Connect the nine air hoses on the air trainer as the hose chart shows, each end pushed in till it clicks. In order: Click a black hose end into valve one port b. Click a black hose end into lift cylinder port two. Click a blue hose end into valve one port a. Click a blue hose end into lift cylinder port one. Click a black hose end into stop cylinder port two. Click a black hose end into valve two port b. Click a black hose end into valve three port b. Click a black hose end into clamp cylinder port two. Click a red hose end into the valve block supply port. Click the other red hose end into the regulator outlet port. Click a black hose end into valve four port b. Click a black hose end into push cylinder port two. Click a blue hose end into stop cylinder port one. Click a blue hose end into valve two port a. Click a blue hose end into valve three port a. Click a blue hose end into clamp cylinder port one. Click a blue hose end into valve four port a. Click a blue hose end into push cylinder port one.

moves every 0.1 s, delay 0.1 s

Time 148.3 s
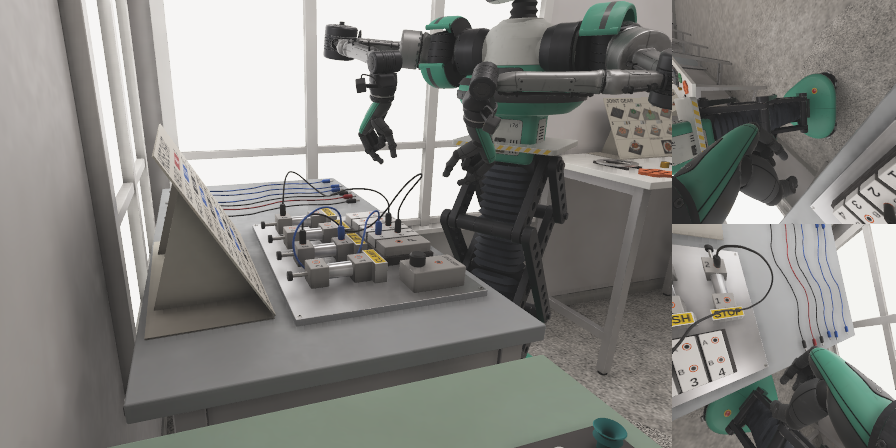C518 R532546534549586486438545564014t515526624i515568625m507543574r490540566l478539559e503475603 L568551500446575539416451478014t515474624i515433625m507457574r490460566l479461559e651499456

hold
R500499500
hold
hold
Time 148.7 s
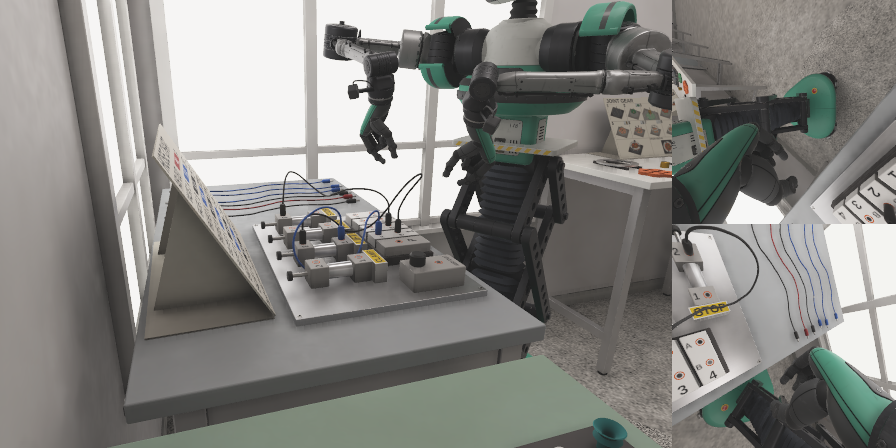C518 R532546534550585487443544570014t515526624i515568625m507543574r490540566l478539559e502476602 L568551500446575539416451478014t515474624i515433625m507457574r490460566l479461559e651499456

hold
hold
R500503502501504499500
R499506505503509497500 L500500501
R496513513506515495500 L499500504500501500500
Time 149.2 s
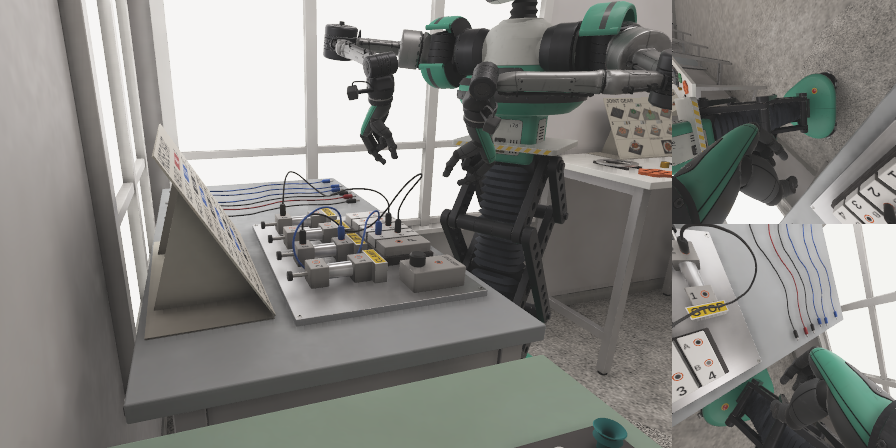C518 R532548535551585486448544574014t515526624i515568625m507543574r490540566l478539559e502476602 L568551500446575539416451478014t515474624i515433625m507457574r490460566l479461559e651499456

R492520521508518493500 L498500507
R488525530509519491500 L497500509
R484526536510518490500 L497500510
R481525540512514489500 L497500511
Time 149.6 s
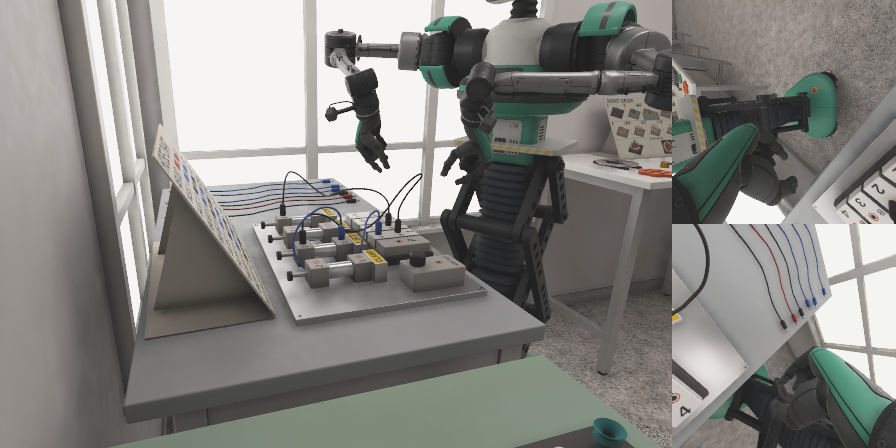C518 R528557546557580482475538589014t515526624i515568625m507543574r490540566l478539559e503482611 L566551503447575539416451479014t515474624i515433625m507457574r490460566l479461559e649500457

R480523541513509489500e503508518 L497500511
R478520540513504490500e502505509 L496500511
R476518539514500490500 L496500510
R475516537516494491500 L497500510500501501500
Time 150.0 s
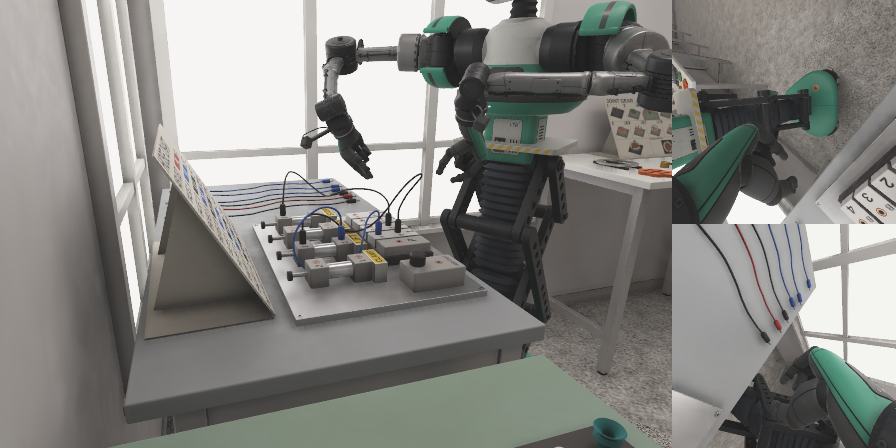C518 R519565564568573491487523596014t515526624i515567625m507543574r490540566l478539559e504485616 L565551508447575539416451479014t515474624i515433625m507457574r490460566l479461559e646500457

R476515534518488492500 L497500509
R480515525517484495500 L498500507
R486516517515483497500 L498500505
R492514508509488499500
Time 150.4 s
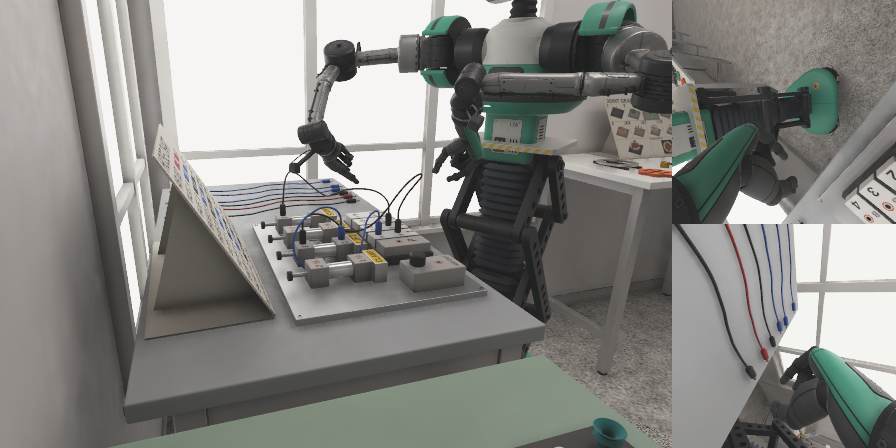C518 R511572576573565521470503595014t515526624i515567625m507543574r490540566l478539559e503489606 L564551511446574540416450479014t515474624i515433625m507457574r490460566l479461559e644500458

R497511503504494500500 L500499501499500500500
R499507501
R500504500
hold
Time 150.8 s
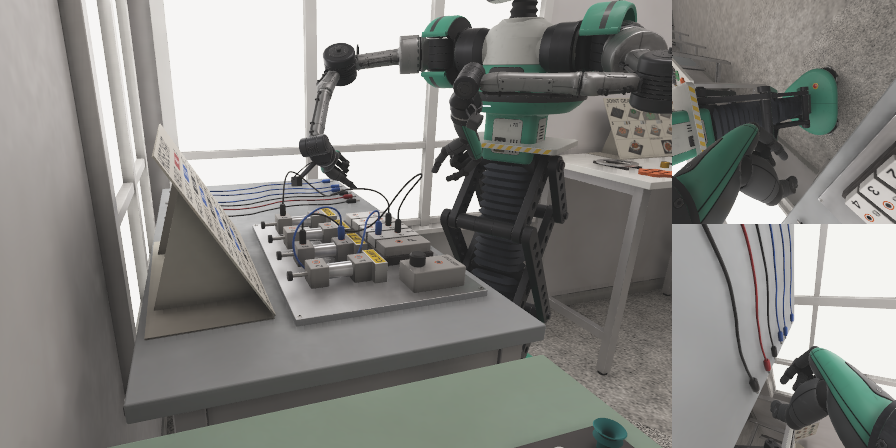C518 R510575577572564527465499594014t515526624i515567625m507543574r490540566l478539559e503491603 L564551511446575539416450480014t515474624i515433625m507457574r490460566l479461559e644500458

R500500500
hold
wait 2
R500505500
R499510500
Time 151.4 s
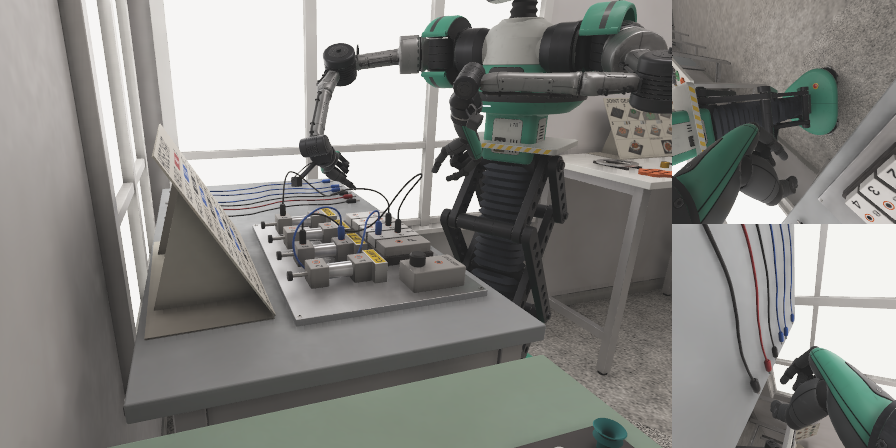C518 R510576577572564527465499594014t515526624i515567625m507543574r490540566l478539559e503492603 L564551511446575539416450480014t515474624i515433625m507457574r490460566l479461559e644500458

R499516500500501500500
R499519499e501507490
R500519499e501507489
R500516499
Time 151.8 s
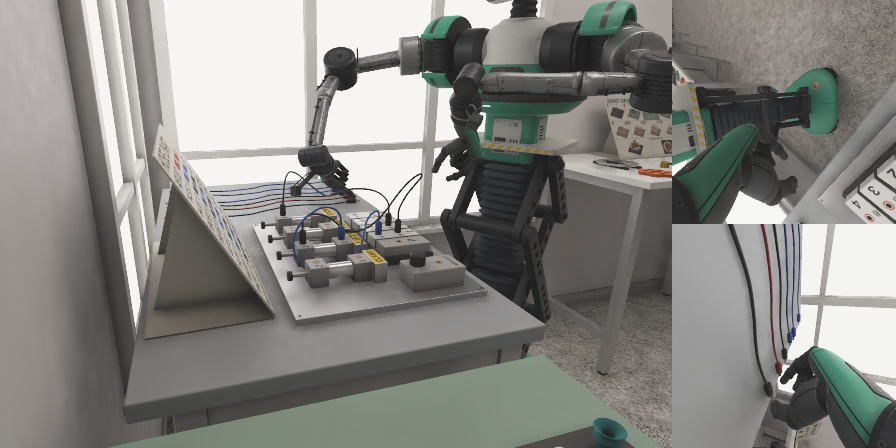C518 R509583577572564527466499594014t515526624i515567625m507543574r490540566l478539559e503495599 L564551511446575539416450480014t515474624i515433625m507457574r490460566l479461559e644500458

R500513500
R500510500
R500505500
Rt502500500
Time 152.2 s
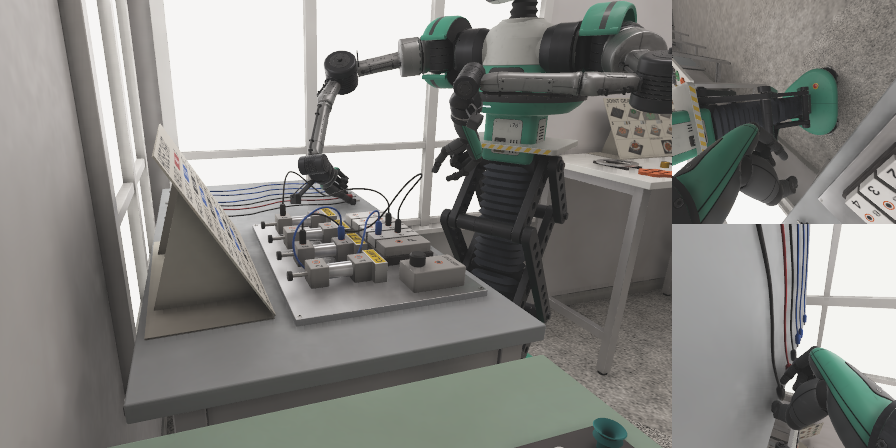C518 R509587577572564527466499594014t513526624i515568625m507543574r490540566l478539559e503497597 L564551511446575539416450480014t515474624i515433625m507457574r490460566l479461559e644500458

hold
Rt503500501
Rt503502501i501497500
R500505501t502504500i501494500
R500506501t502506500
Ri501493500
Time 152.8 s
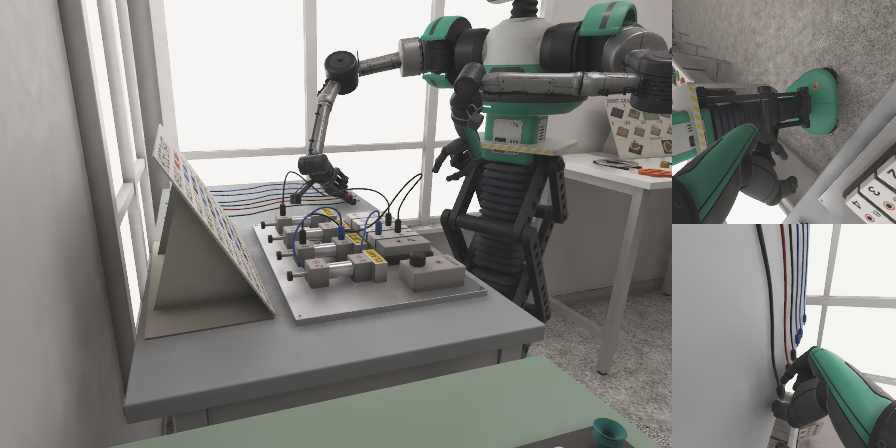C518 R509587577572564527466499594013t513528625i514567626m507543574r490540566l478539559e504497597 L564551511446575539416450480014t515474624i515433625m507457574r490460566l479461559e644500458

Rt502505500i501492500
Rt502505500i501491499
Rt502505500i502489499
Rt502506500i502488499
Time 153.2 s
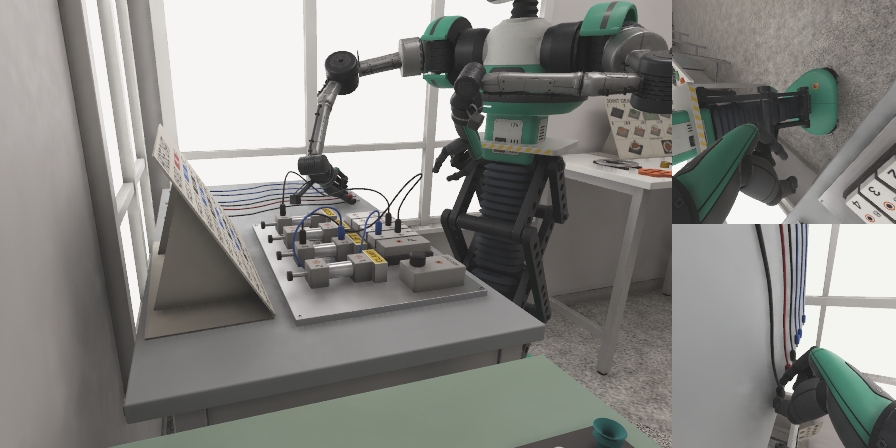C518 R509586577572564527466498594006t513533625i515566627m507543574r490540566l478539559e504497596 L564551511446575539416450480014t515474624i515433625m507457574r490460566l479461559e644500458

Rt502506500i502488499
Rt501506500i502486498
Rt501506499
Rt502505498i503485496
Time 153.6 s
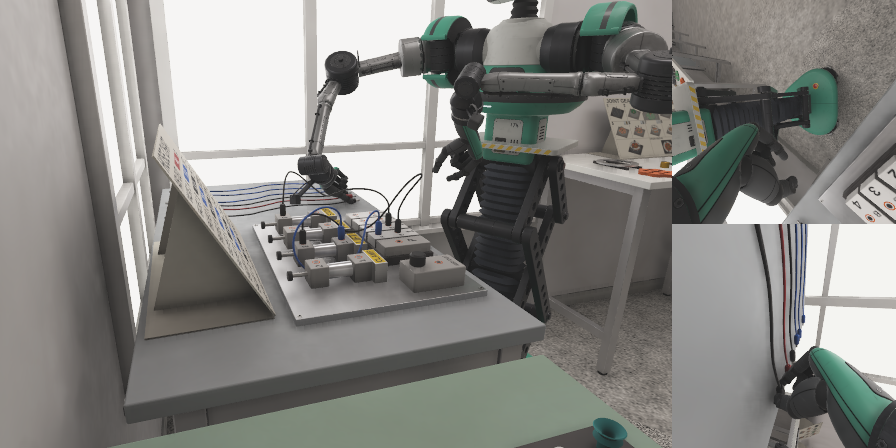C518 R509586577572564528466498594001t513538625i515563628m507543574r490540566l478539559e504497596 L564551511446575539416450480014t515474624i515433625m507457574r490460566l479461559e644500458

Rt503510496i504480494m500500497r500500498l501500498
R501505500t503515495i504475492r500500497
R499499499t503517493i505472490m500500497l501500497
R496491497496501500500m500500497r500500497
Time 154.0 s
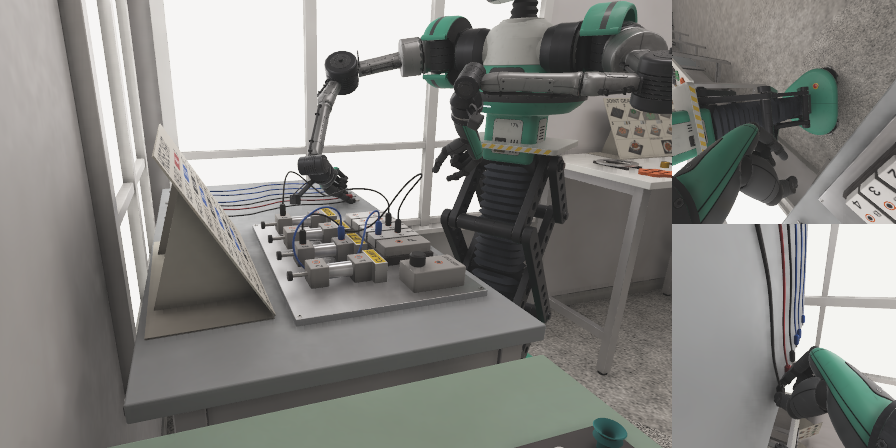C518 R509586577572564528466498594000t514539624i515562628m507544572r490540564l479539557e503497597 L564551511446575539416450480014t515474624i515433625m507457574r490460566l479461559e644500458

R493477493489500502500t503518493m500500497r500500497l500500498
R493467490481499505500t502514495i503482494m500500497r500500497l500500498
R497467486475498509500t502513496i503484495m500500497r500500497l500500498
R501473483473496511500t502515495i503482494m500500497l500501498
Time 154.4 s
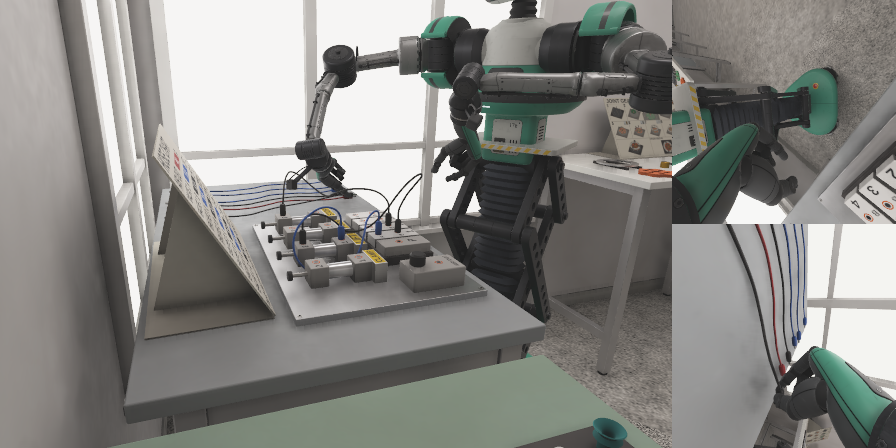C518 R506577573568572515465514593000t514536625i515559627m507544568r490540560l479539555e503488610 L564551511446575539416450480014t515474624i515433625m507457574r490460566l479461559e644500458

R504477478473494513500t502518494i503480494m500500497r500501497l500501498
R506480474474493515500t503520493i503479493m500500497l500501498
R508483471476491516500t503522492i504477491e508492526
R510484469477489517500t503520493m500501498r499501499l500501499e507494519
